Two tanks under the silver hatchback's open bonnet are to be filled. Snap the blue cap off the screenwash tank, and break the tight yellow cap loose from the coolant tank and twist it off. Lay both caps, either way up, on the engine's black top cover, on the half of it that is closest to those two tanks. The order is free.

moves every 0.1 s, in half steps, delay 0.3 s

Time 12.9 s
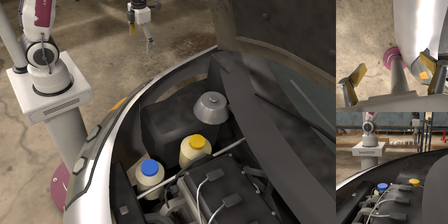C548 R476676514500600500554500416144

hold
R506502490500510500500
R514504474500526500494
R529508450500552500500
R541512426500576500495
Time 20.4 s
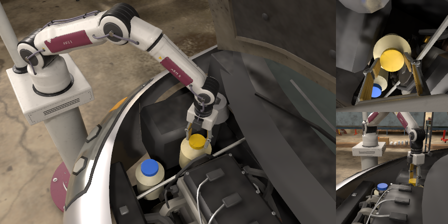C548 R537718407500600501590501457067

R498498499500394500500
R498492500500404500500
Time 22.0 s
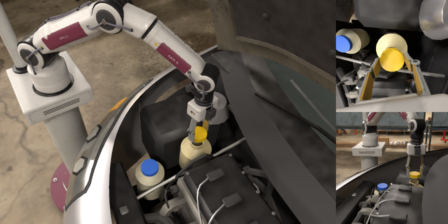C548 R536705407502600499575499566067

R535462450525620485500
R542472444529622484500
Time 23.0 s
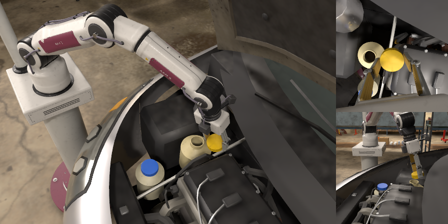C548 R550695388526596509567489427067

R521542468507534502500
R514544482503512503500
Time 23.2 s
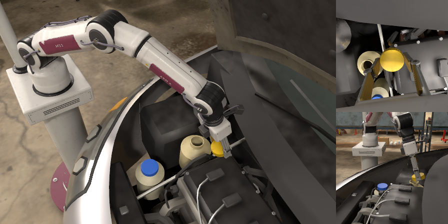C548 R553696383530595508540495409067

R511538493
R508530500
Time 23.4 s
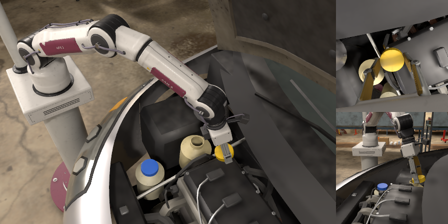C548 R556697379532595504518498402067

R507524502
R504516501
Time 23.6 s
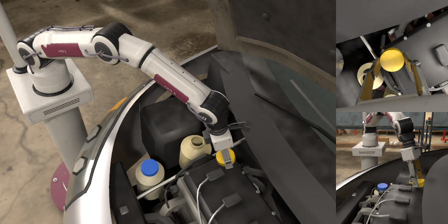C548 R557701377531595504512500401067

hold
R500504500
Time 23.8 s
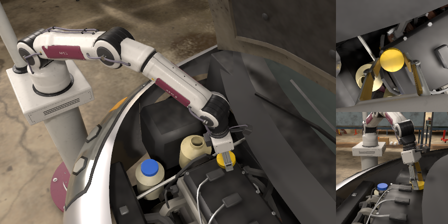C548 R558704377531595504512500401067

hold
hold
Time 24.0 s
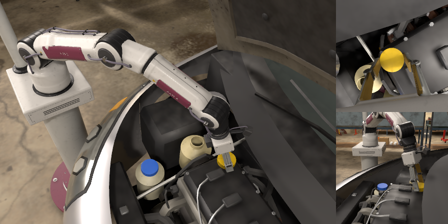C548 R559705377531595504512500401067

R500504500500500500510
R500504500500500500508
hold
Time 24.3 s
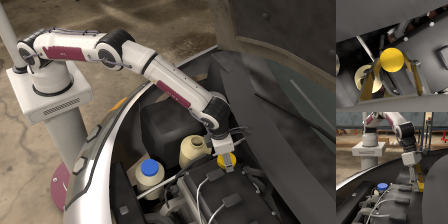C548 R559705377531595504512500401067

hold
hold
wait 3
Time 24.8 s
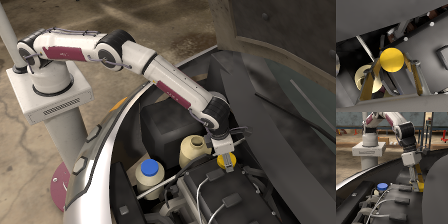C548 R559705377531595504512500401067

R500494500
R496476499
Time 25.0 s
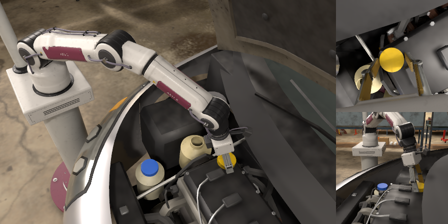C548 R559706377531595504512500401075

R484456500500500500503
R455444503
R428446508500502500510
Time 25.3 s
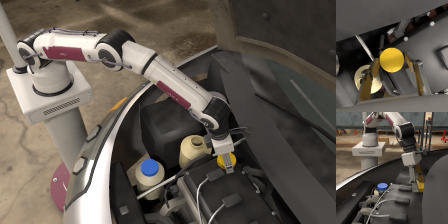C548 R559706377531595504512500401075

R406464511
R398484513500502502500
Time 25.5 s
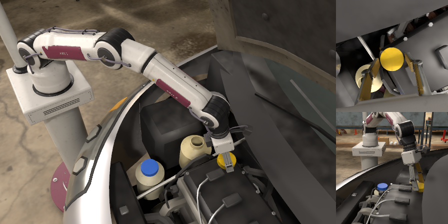C548 R558703377531595504512500401075

R390500513500502502506
R378506514
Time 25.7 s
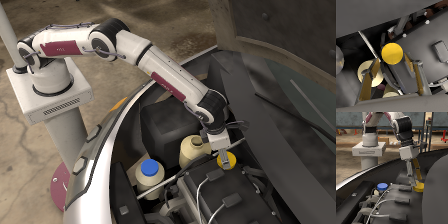C548 R553698377531595504512500401075

R366510517500502502507
R358514517500502502500
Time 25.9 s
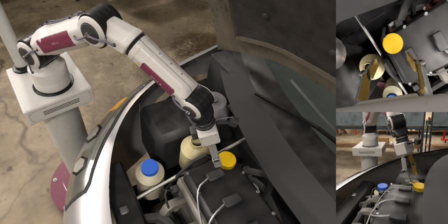C548 R544696378532595503511500401085

R358526519500502502506
R362542518500504502500
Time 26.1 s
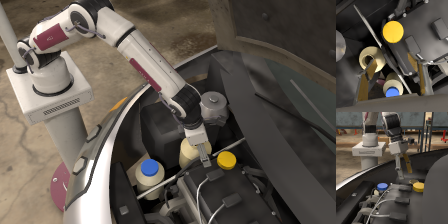C548 R535696380532595503511500401091

R371564518
R384584515
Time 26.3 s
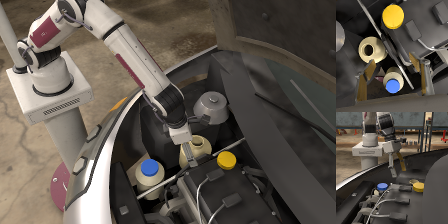C548 R523697381532595503510500401098

R402600512
R424606509
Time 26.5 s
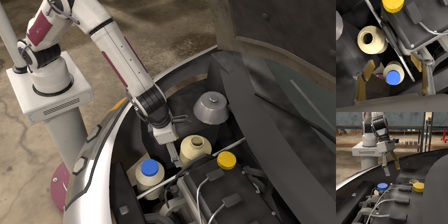C548 R511700382532595503509500400105

R442602508
R458586504
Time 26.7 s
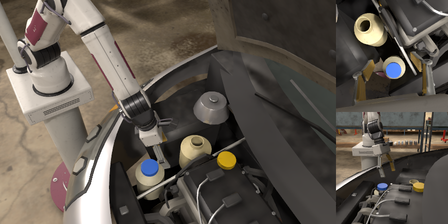C548 R501706384532595502508500400105

R472564503
R484538502
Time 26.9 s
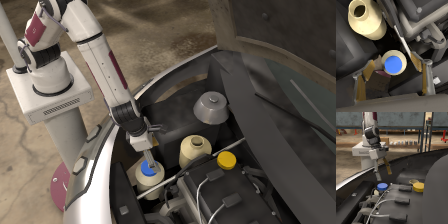C548 R493715385532595503508500400105

hold
hold
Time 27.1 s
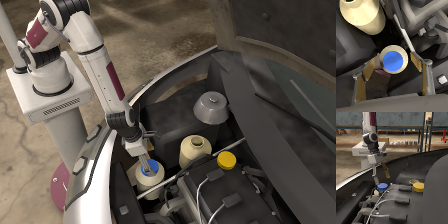C548 R489723385531595503508500400105

hold
R500500500500500500486
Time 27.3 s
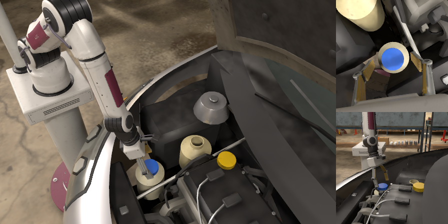C548 R488728385531595503508500400105

R502510500
R504522499500500498500
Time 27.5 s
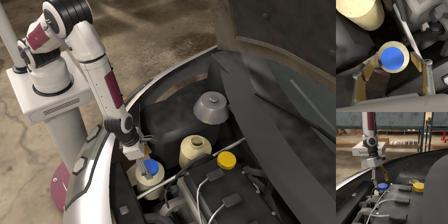C548 R487728386531595503508500400105

R504528499
R504524499
R501514498500500498500
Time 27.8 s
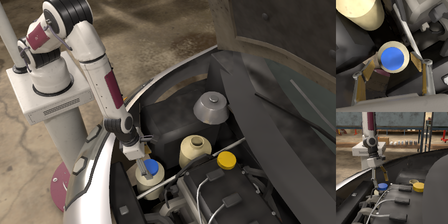C548 R487728386531595503508500400104

hold
hold
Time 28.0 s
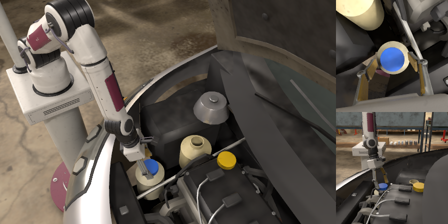C548 R488731386532595503508500400091

R500500500500500500460
R500500502500500500460
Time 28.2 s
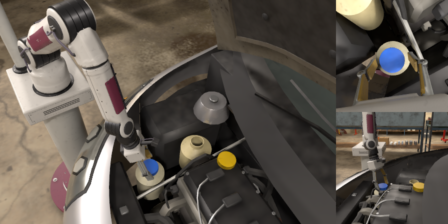C548 R488733385532595502508500400091

R500500502500500500460
hold
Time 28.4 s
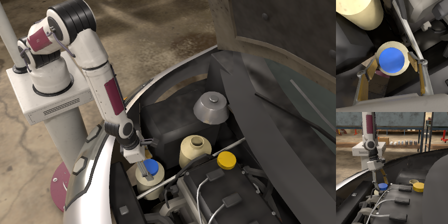C548 R488733385532595502508500400091

R500500500500500500460
R500500500500500500490
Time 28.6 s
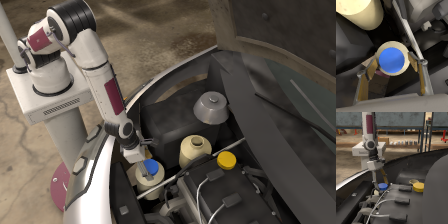C548 R488733385532595502508500400091

R500500500500500500490
R500494500500500500490
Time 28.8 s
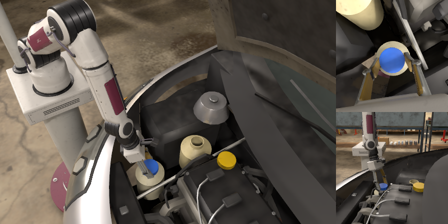C548 R488733385532595502508500400069

R500488500
R500476500
R500464500
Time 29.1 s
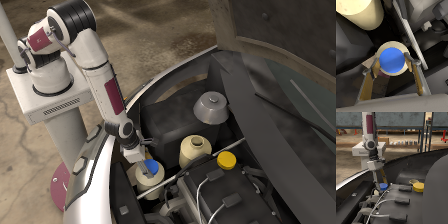C548 R488733385532595502508500400069

R500454500
R500450500
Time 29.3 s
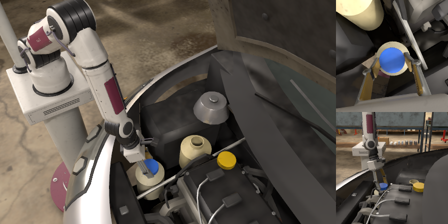C548 R488732385532595502508500400069

R498454500
R498464500
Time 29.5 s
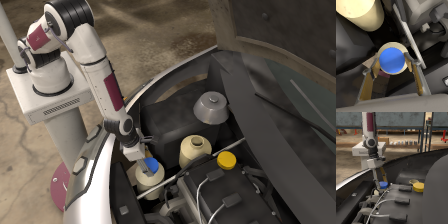C548 R488729385533595502508499400069

R498478500
R500490500
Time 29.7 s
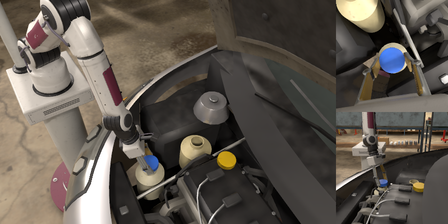C548 R488724385533595502508499400069

hold
hold
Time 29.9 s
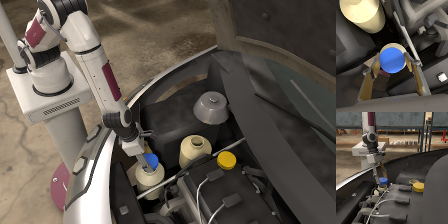C548 R488721385532595502508499400069

hold
R506484499501500498500
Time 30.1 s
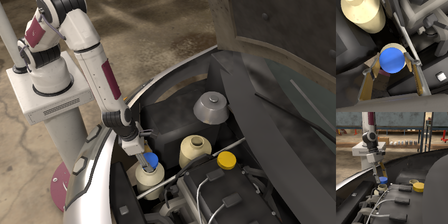C548 R488720385532595502508500400069

R513464495
R524434490500500494500
R534414487500500494504
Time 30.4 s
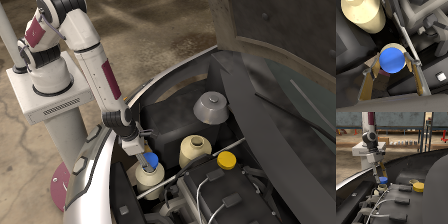C548 R488720385532595502508500400069

R551398481502500491500
R568396475502500491508
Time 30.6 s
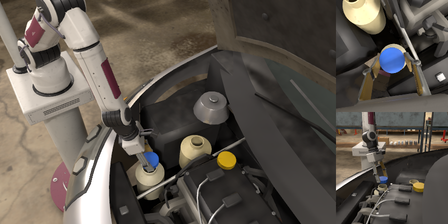C548 R489718385533594503508500400069

R589410467501500489500
R604428462501500489500
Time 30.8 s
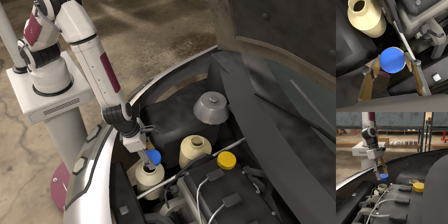C548 R491712384535594503508500400069

R617454456501500487500
R624474452501500487500
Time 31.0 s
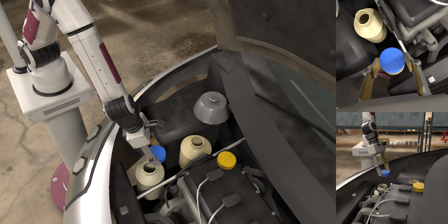C548 R496703382537593503508500400070

R628492451501500487500
R630498451499500488500
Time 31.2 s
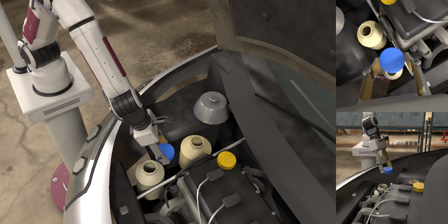C548 R505696379540592504508500400070

R632500450499500486500
R630500451499500486500
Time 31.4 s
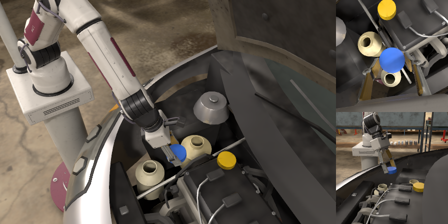C548 R515693375542591504508501400070

R624502452500500485500
R619502456501500487500
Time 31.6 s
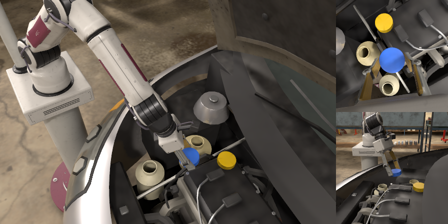C548 R526693371545589505508501400070

R606504461501500487500
R595504466
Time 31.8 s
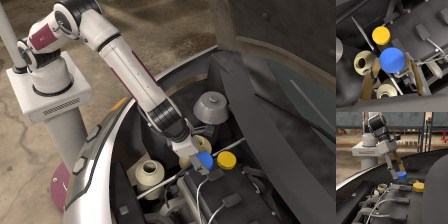C548 R537693367548588504509500400070

R581504469500500490500
R574512473
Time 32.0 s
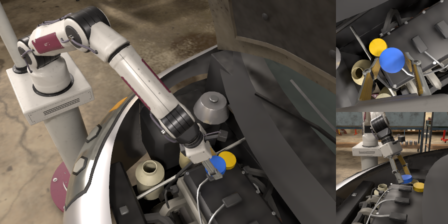C548 R547693363550586505509500400070

R562530476
R551550481499500496500
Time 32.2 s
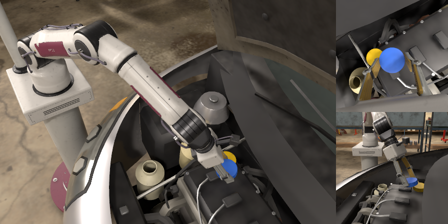C548 R555693360552585505509501400070

R532556488
R519550495
